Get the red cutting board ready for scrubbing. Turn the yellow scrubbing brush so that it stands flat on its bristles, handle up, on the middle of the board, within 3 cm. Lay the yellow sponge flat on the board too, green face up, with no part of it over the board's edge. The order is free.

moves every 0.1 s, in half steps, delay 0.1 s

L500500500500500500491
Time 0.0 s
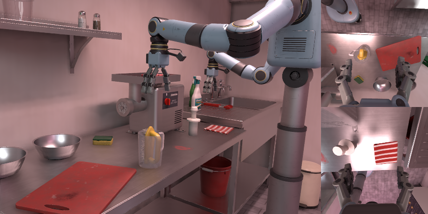C510 R580554689501600500558499581104e640524645 L497534512500600499442499418104e557488461

L504510507501502502500
L509526521501506502475
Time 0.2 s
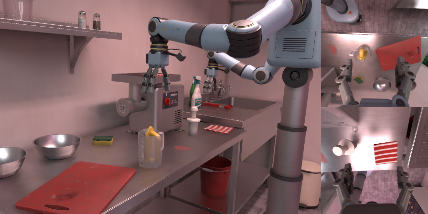C510 R580554689501600500558499581104e640523645 L497535513499600499442499419095e557489461

L512546537503508505500
L516564552504510507472
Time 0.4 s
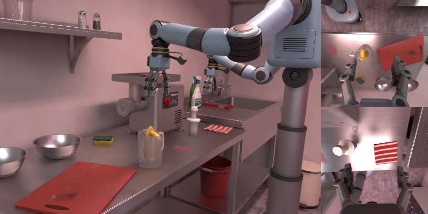C510 R580554689501600500558499581104e640523645 L499542518497600501439499421076e559494464

L518576561506510508500
L519584566506506508472
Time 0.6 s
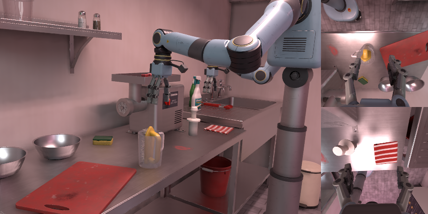C510 R580554689501600500558499581104e640523645 L501550524495600503436499423058e562504469

L512584560505500505500
L502578552504494501484
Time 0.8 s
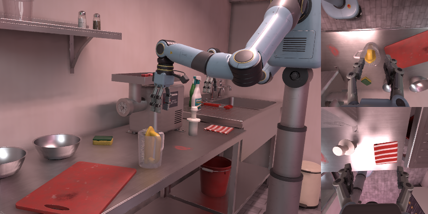C510 R580554689501600500558499581104e640523645 L502560530493600505437499423041e566513477

L493564540501492498500
L490546528499492498500
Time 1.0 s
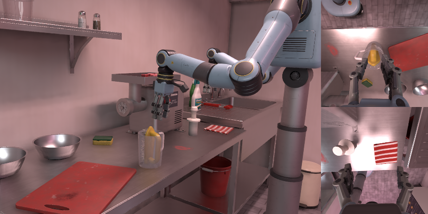C510 R580554689501600501558499581104e640523645 L501565534494600505439500421037e568519485

L492526514
R502498499
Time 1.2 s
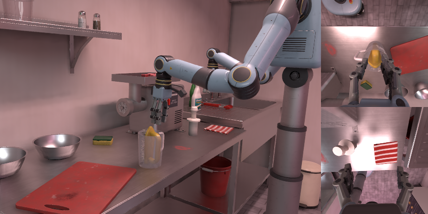C510 R580554689501600500558499581104e640523645 L500568536495600504440500420037e568521489

R502498499 L501500498
hold
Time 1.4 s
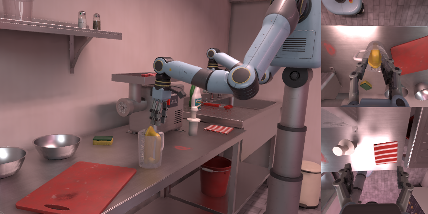C510 R580554689501600500558499581104e640524645 L500568535495600504440500420037e568521489

L500500500
L498510501499498498500
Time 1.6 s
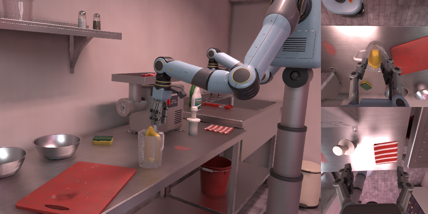C510 R580554689501600500558499581104e640524645 L500568535495600504440500420037e568521489

L497524503495494495500
L496534505494492492500
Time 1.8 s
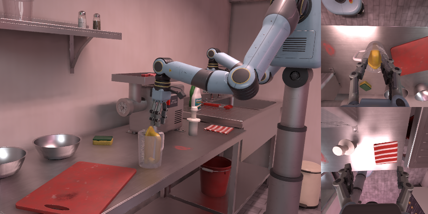C510 R580554689501600500558499581104e640524645 L499572536497600502442500418037e568522492

L496536507494492492500
L491528508495494495500
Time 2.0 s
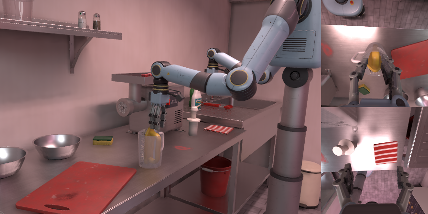C510 R580554689501600500558499581104e640524645 L499576537501600500445500417037e568524496

L490516507
L487506509
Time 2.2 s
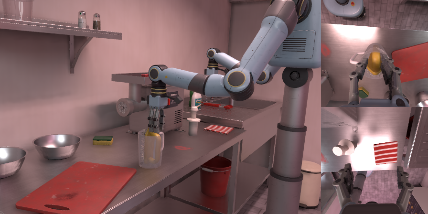C510 R580554689501600500558499581104e640524645 L498577537501600499445500416037e567524499

L487504509
L490508507
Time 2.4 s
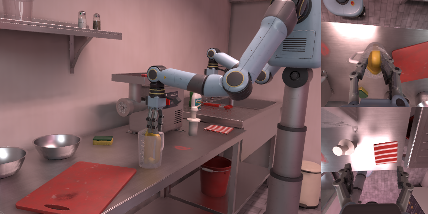C510 R580554689501600500558499581104e640524645 L496578538501600499445500416037e566524501

L495518503
L500526500500500500500
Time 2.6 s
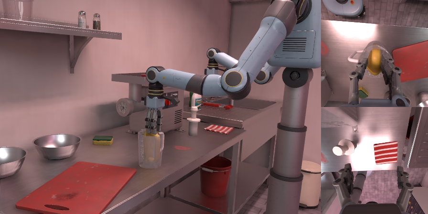C510 R580554689501600500558499581104e640524645 L495580539501600499445500416037e566524502

L502526499
L502518501
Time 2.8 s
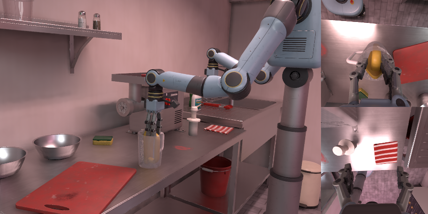C510 R580554689501600500558499581104e640524645 L496582538501600499445500416037e566525503

hold
hold
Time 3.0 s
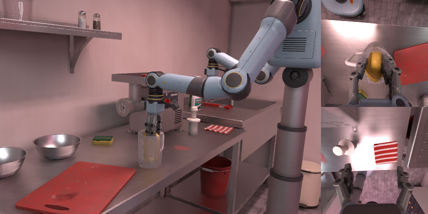C510 R580554689501600500558499581104e640524645 L496583539501600499445500416037e566525503

L501498498500500500463
hold
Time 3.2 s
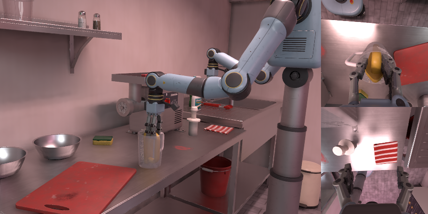C510 R580554689501600500558499581104e640524645 L496583538501600499445500416034e566525503

hold
hold
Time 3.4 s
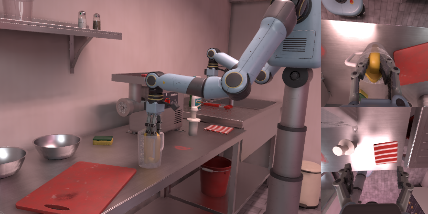C510 R580554689501600500558499581104e640524645 L496583538501600499445500416026e566525503

hold
hold
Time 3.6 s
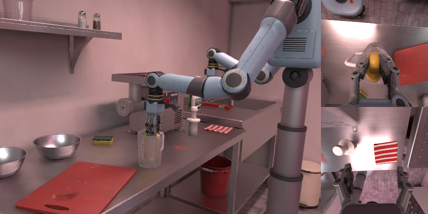C510 R580554689501600500558499581104e640524645 L496583538501600499445500416026e566525503

L502478499
L505456497
L503432497499500502500
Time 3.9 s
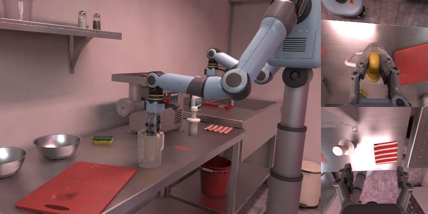C510 R580554689501600500558499581104e640524645 L496579538501600499445500416026e566524502

L505416497
L505404497501500504500
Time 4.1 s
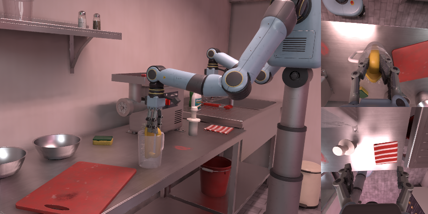C510 R580554689501600500558499581104e640524645 L496573538500600499445499416026e565523499

L509400498502500507500
L513398498503500511500
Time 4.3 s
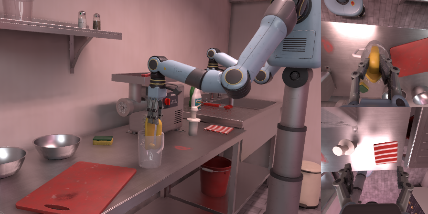C510 R580554689501600500558499581104e640524645 L497563538498600499445498416026e563521495

L514402496502502513500
L512426495498512514500
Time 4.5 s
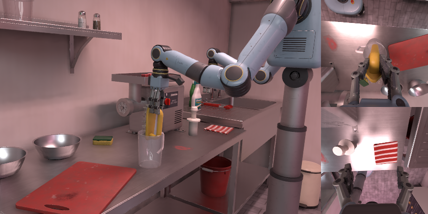C510 R580554689501600500558499581104e640523645 L498552538493600500445496416026e562518490

L505452495494522515500
L498474491489528516500
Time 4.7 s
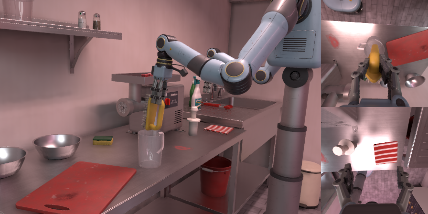C510 R580554689501600500558499581104e640523645 L499544537486599499439491421026e562517488

L494482486485530517500
L491486481482530518500
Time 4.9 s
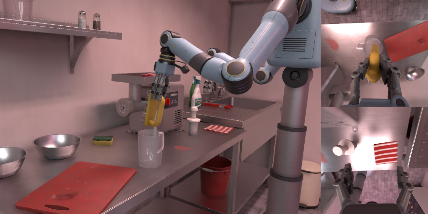C510 R580554689501600500558499581104e640524645 L499543536482598497433485427026e563517487

L488488476480530519500
L485490471480528519500
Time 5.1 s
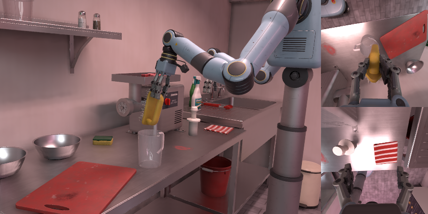C510 R580554689501600500558499581104e640524645 L497542533473596491425473439026e564517486

L483492466478526519500
L479492463476526518500
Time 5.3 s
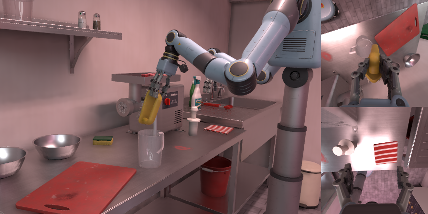C510 R580554689501600500558499581104e640524645 L495541530466593487422464449026e565516483

L477492462474526518500
L475490462473524515500
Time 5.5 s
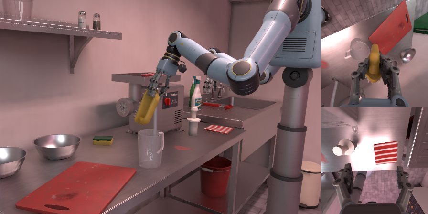C510 R580554689501600500558499581104e640524645 L493540526458589482420455461026e567516480

L476490460473522515500
L474490459470522517500
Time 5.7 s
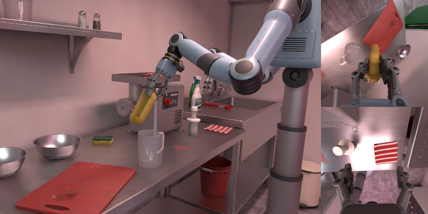C510 R580554689501600500558499581104e640524645 L491539523454586478420449469026e568515478

R502500501 L472488459470522517500
R513508504502504501500 L472486461471522515500
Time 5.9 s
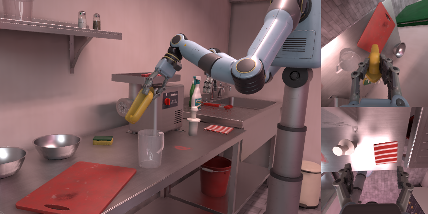C510 R580554689501600500558499581104e640524645 L488538518447580473421442482026e569514476

R526516510502508501500 L472486461470522512500
R542526514502512501500 L472484461467520514500
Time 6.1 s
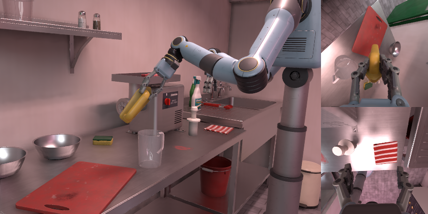C510 R582556690500600501560499580104e643525646 L484537513440573469423436499026e570513473

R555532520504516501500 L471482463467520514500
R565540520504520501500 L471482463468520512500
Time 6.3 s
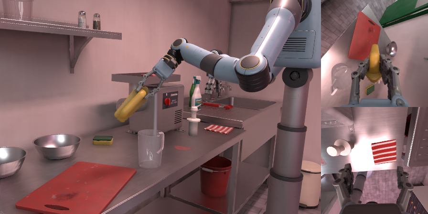C510 R588560692500600502565498576104e649527646 L480535509434566465427433512026e570512471

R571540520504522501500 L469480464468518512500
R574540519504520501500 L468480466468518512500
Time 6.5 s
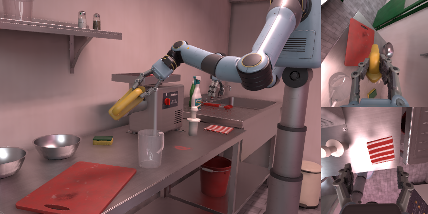C510 R595564694500600504571497571104e657530647 L477533505429559462430433525026e571510468

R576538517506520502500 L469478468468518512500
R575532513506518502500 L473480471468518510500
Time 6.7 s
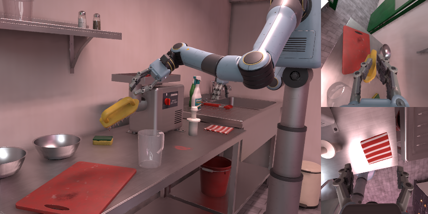C510 R603568696500600506576496565104e666532648 L474531502424552461435434538000e571508466

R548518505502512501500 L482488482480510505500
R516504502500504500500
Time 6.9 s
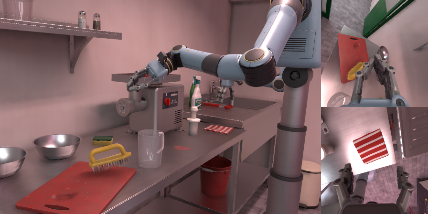C510 R609570697499600507579496561104e673532649 L471529500421547460439436546000e571507465

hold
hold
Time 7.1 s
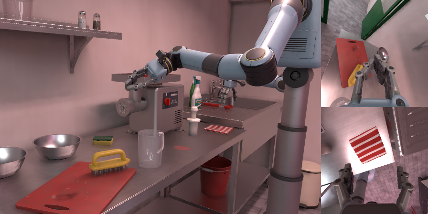C510 R609570697499600507579496561104e673532649 L471529500421547460439436547000e571507465

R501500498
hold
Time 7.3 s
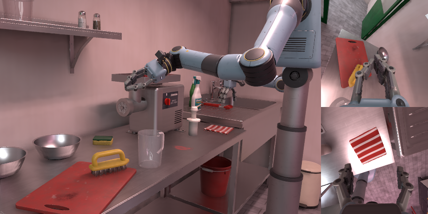C510 R609570697500600507579496561104e672532649 L471530500421547460438436546000e571507465

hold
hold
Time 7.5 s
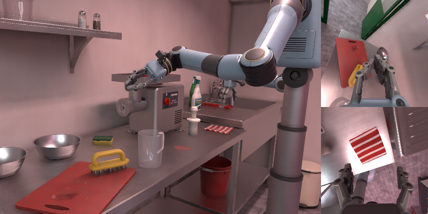C510 R609570697500600507579496561104e672532649 L471529500421547460438436546000e571507465

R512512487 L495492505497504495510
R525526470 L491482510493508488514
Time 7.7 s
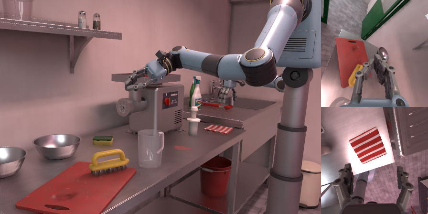C510 R610571696500600507579496561104e673533648 L471529500421547460438437548001e571507465

R543542450 L485472517489512480500
R553548438501498498500 L479468521484514475513
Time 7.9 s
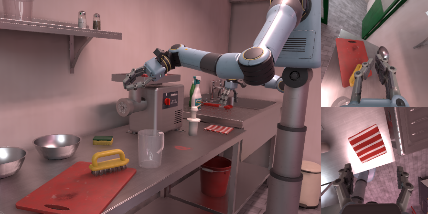C510 R614575691500600507579496561104e678535643 L469526502423551461436444552014e568506467

R562550428 L477464523483516472500
R565548425 L476462524483518470513
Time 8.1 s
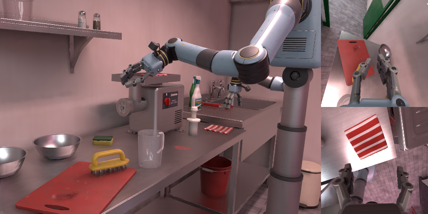C510 R620581684500600508578495562104e686536636 L467523504427557462434454559024e564506471

R568542422 L476462524483518470500
R570536420 L478462525482518470513
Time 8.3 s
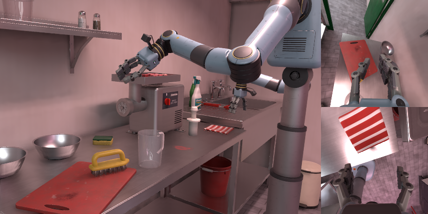C510 R627585675500600508578495562104e694537628 L464519507431563463433465566033e559506476

R575528419 L476460526482518470500
R575522419499500502500 L476460526483518470513
